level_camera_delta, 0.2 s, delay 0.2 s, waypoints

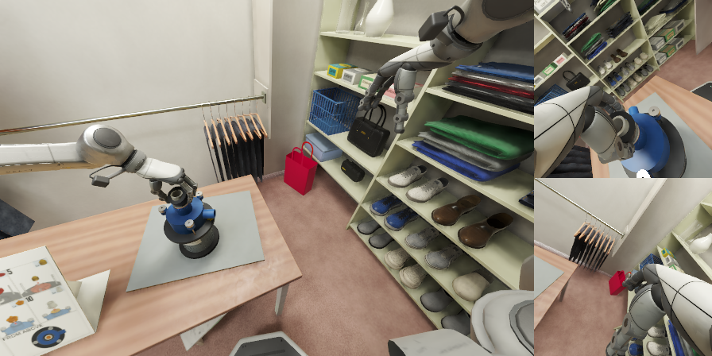R 260 173 402, 0 100 0, -13 0 99, 104, tips 9 -10 133, 25 112 135, 7 113 135, -11 113 131. L -280 431 370, 0 100 -1, -97 0 -23, 46, tips 14 -20 133, 26 -83 135, 6 -82 134, -11 -47 61. Base. Camera 700, 0 68 73, 100 0 0

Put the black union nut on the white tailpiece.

R500500500 L499505500500513500480t501482498i499513498m500507499r500500500 B500500500
